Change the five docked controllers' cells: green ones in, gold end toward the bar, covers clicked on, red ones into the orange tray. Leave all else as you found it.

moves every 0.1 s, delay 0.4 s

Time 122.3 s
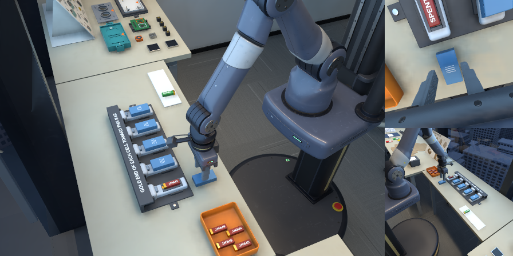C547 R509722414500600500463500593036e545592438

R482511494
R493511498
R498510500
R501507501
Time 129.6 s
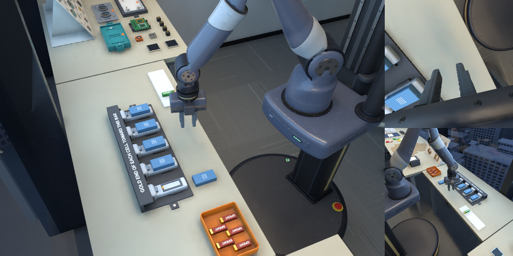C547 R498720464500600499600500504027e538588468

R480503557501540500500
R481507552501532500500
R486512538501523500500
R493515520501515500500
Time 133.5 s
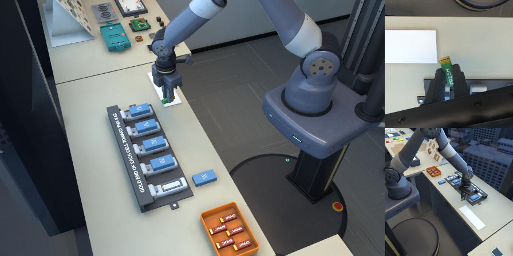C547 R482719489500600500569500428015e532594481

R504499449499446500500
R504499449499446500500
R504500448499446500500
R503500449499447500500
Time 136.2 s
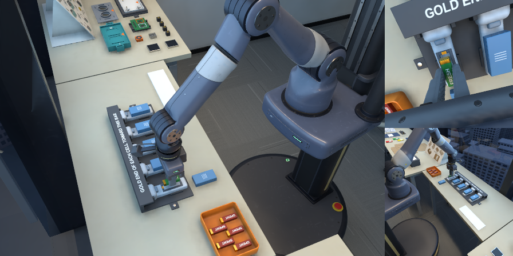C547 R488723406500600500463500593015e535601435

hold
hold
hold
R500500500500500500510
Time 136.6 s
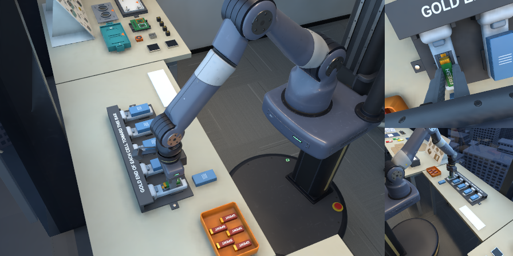C547 R488726406500600500463500593015e534603435

R500500500500500500509
hold
R501499501
R501495501
R501489501
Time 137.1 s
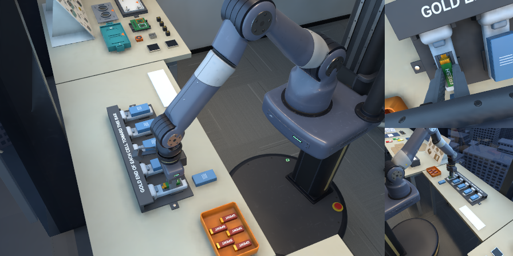C547 R488727406500600500463500593019e534604434

R508485504
R520485508
R533489513500500500523
R544495517
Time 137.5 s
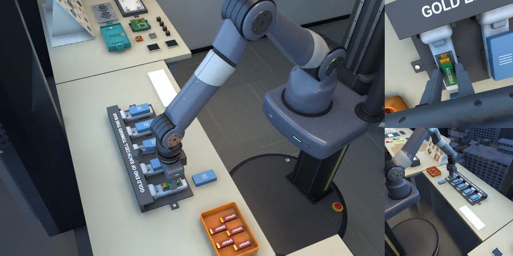C547 R488726406500600500463500593024e534604435

R544502517
R537510515
R525515510
R512515505500500500500
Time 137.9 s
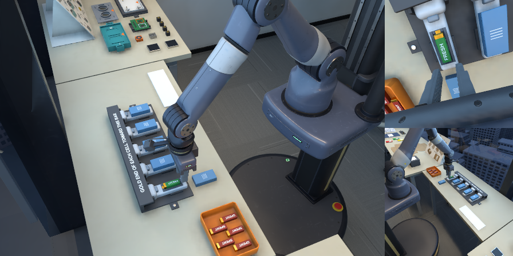C547 R496721409500600500463500593025e540596437

R503510502
hold
R500500500
hold
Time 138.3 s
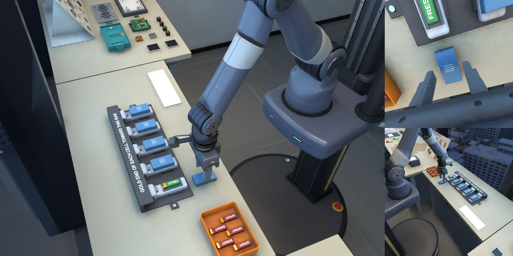C547 R512725416500600500463500593047e544592438

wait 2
R501503501
R502508501
R502512501
R501514501
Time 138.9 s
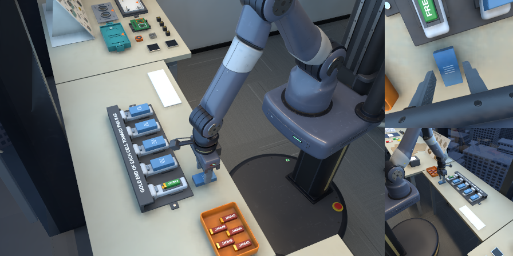C547 R512727416500600500463500593047e543594437

R500510501
R500504501
hold
R501500501500500500477
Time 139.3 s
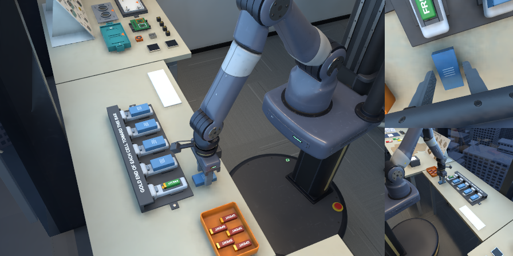C547 R512730416500600500463500593047e542596435

hold
hold
R500499500
R500498500
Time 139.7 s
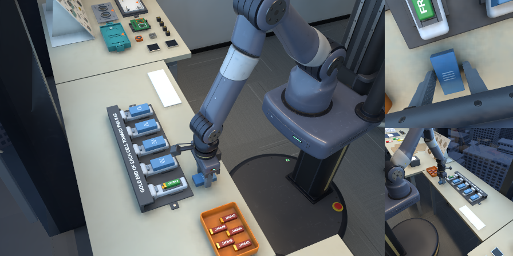C547 R512733416500600500463500593047e540598435

R500491500
R500482501
R498473500
R492469498
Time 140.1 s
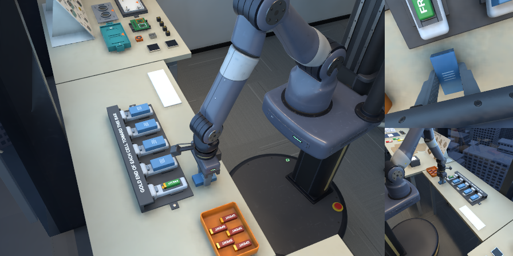C547 R512733416500600500463500593034e540598434

R476476491
R461487485
R454497483
R455501484
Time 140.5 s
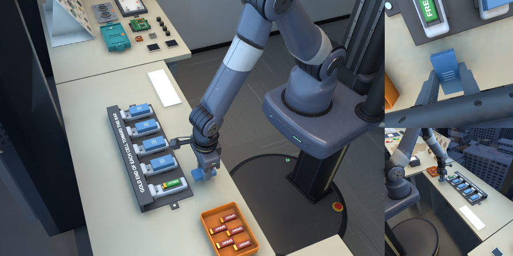C547 R512725415500600500463500593034e544593437

R468504489
R482505494
R493503498
R498500500
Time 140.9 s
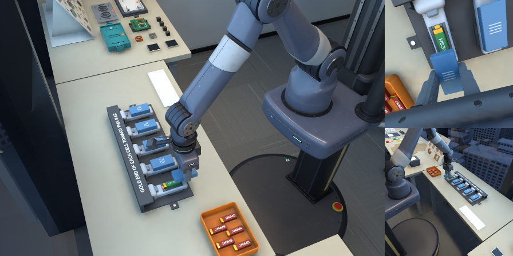C547 R495720409500600500463500593034e541595437

hold
hold
R501505500
R502511500500499500500
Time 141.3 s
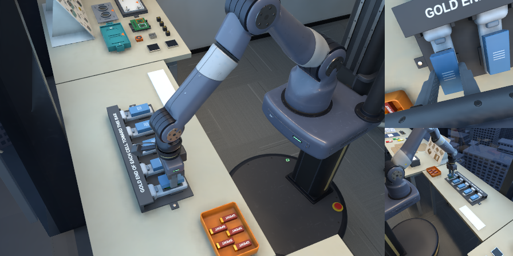C547 R488721406500600500463500593034e536601436

R501512501
R501509501
R501508501
R501507500
R501508500
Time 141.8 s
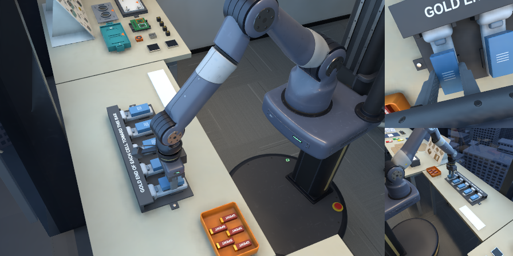C547 R488724406500600500462500593034e535602435

R501512501
R501513500
R501515500
hold
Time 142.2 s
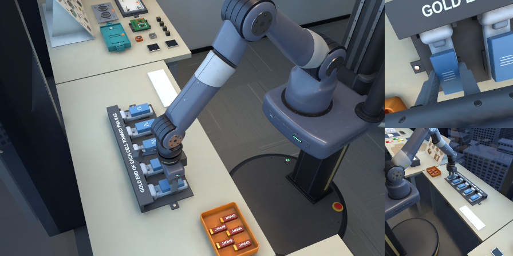C547 R488727406500600500462500593034e534604434

R501514500
R501508501
R501503501
R501502500
hold
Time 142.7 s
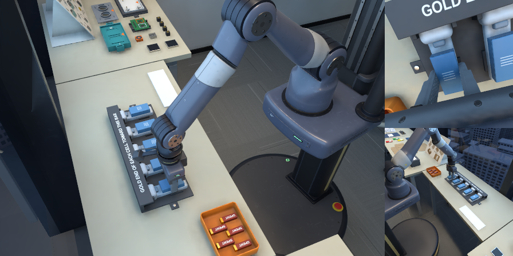C547 R488727406500600500462500593034e534604434

hold
R501501501
R500499500
hold
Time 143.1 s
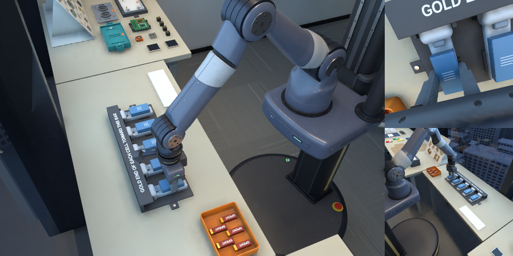C547 R488727406500600500462500593034e534604434

hold
R501500501
R501500501500500500513
hold
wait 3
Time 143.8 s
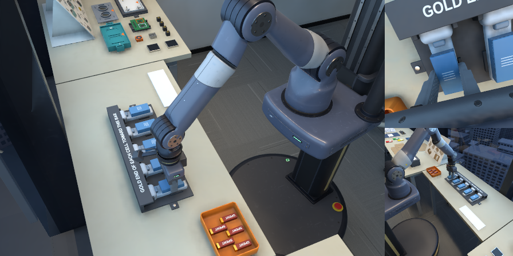C547 R488727406500600500462500593034e534604434

R501492501
R501483501
R501466501
R502449502500500500523
R508448504
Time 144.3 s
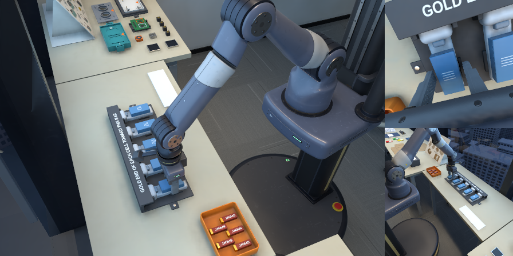C547 R488727406500600500462500593047e534604434

R517461507
R520479509
R519491508
R513498506
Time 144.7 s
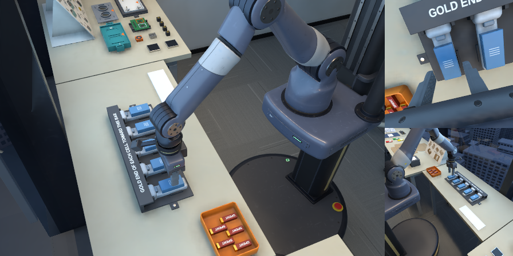C547 R488713406500600500462500593052e540596438

R506500503
hold
hold
hold
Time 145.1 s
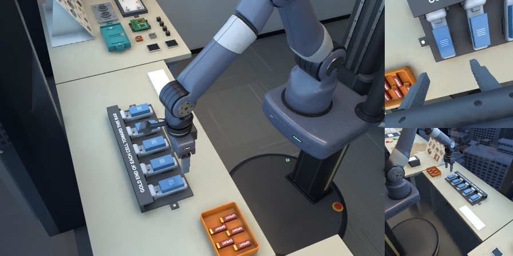C547 R496703409500600500462500593070e548587442

hold
hold
hold
hold
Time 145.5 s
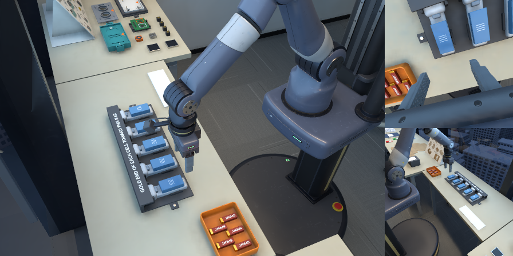C547 R497703410500600500462500593070e549586443

hold
hold
hold
hold
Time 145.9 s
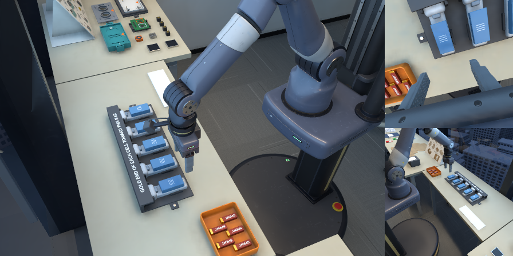C547 R497703410500600500462500593070e549587443

hold
hold
hold
hold
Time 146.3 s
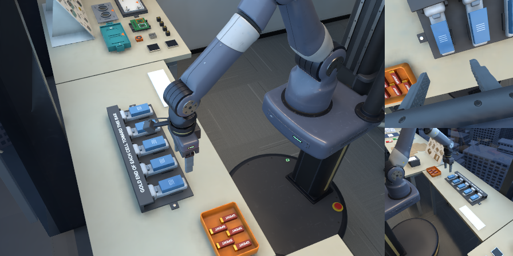C547 R497703410500600500462500593070e549587443

done
